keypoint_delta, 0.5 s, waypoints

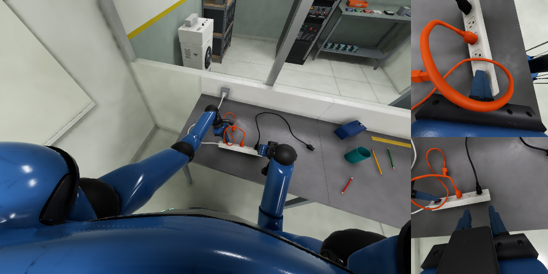R 300 622 327, 12 85 51, 97 2 -26, 42. L 135 745 469, 46 83 -32, -56 -1 -83, 0. Base. Camera 810, 0 83 55, 100 0 0

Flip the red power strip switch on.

R500500500 L495504482498500496503500504 B500500500
